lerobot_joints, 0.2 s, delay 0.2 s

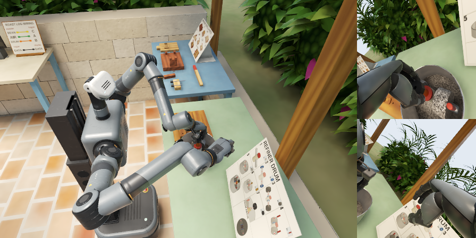R joints 69 113 -49 119 128 -32 -11, 568 -280 290, 41 29 -87, 71 50 50, 36, tips 17 20 123, 26 73 125, 6 73 125, -13 41 66. L joints 140 28 -112 106 107 -75 127, 515 -59 143, -1 1 -100, -80 -59 1, 33, tips 17 -20 124, 25 -69 125, 6 -70 125, -13 -41 59. Torso joints 542. Base. Camera 325 -835 1011, 8 73 -67, 99 -13 -2
{"right_j1.pos": 68.6, "right_j2.pos": 113.3, "right_j3.pos": -48.5, "right_j4.pos": 119.3, "right_j5.pos": 128.2, "right_j6.pos": -32.0, "right_j7.pos": -10.9, "right_grip.pos": 38, "right_thumb_x.pos": 16.5, "right_thumb_y.pos": 20.3, "right_thumb_z.pos": 123.4, "right_index_x.pos": 25.9, "right_index_y.pos": 72.9, "right_index_z.pos": 124.6, "right_middle_x.pos": 5.6, "right_middle_y.pos": 73.1, "right_middle_z.pos": 124.7, "right_ring_x.pos": -13.2, "right_ring_y.pos": 40.7, "right_ring_z.pos": 66.3, "left_j1.pos": 140.2, "left_j2.pos": 28.2, "left_j3.pos": -112.0, "left_j4.pos": 106.3, "left_j5.pos": 106.6, "left_j6.pos": -74.5, "left_j7.pos": 126.9, "left_grip.pos": 35, "left_thumb_x.pos": 17.0, "left_thumb_y.pos": -19.6, "left_thumb_z.pos": 123.8, "left_index_x.pos": 25.5, "left_index_y.pos": -68.8, "left_index_z.pos": 125.0, "left_middle_x.pos": 5.6, "left_middle_y.pos": -69.6, "left_middle_z.pos": 124.9, "left_ring_x.pos": -13.3, "left_ring_y.pos": -40.6, "left_ring_z.pos": 59.4, "t1.pos": 542.4, "forward.pos": 0.0, "left.pos": 0.0, "turn_left.pos": 0.0}

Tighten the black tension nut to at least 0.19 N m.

{"right_j1.pos": 68.7, "right_j2.pos": 113.5, "right_j3.pos": -48.5, "right_j4.pos": 119.4, "right_j5.pos": 128.2, "right_j6.pos": -32.0, "right_j7.pos": -10.9, "right_grip.pos": 38, "right_thumb_x.pos": 16.6, "right_thumb_y.pos": 20.2, "right_thumb_z.pos": 123.4, "right_index_x.pos": 26.0, "right_index_y.pos": 73.0, "right_index_z.pos": 124.6, "right_middle_x.pos": 5.6, "right_middle_y.pos": 73.2, "right_middle_z.pos": 124.7, "right_ring_x.pos": -13.3, "right_ring_y.pos": 40.6, "right_ring_z.pos": 66.4, "left_j1.pos": 136.5, "left_j2.pos": 45.8, "left_j3.pos": -114.4, "left_j4.pos": 121.7, "left_j5.pos": 84.3, "left_j6.pos": -48.6, "left_j7.pos": 94.0, "left_grip.pos": 19, "left_thumb_x.pos": 18.0, "left_thumb_y.pos": -40.0, "left_thumb_z.pos": 118.7, "left_index_x.pos": 24.5, "left_index_y.pos": -58.4, "left_index_z.pos": 122.4, "left_middle_x.pos": 5.6, "left_middle_y.pos": -58.2, "left_middle_z.pos": 120.9, "left_ring_x.pos": -13.3, "left_ring_y.pos": -41.6, "left_ring_z.pos": 56.8, "t1.pos": 542.1, "forward.pos": 0.0, "left.pos": 0.0, "turn_left.pos": 0.0}
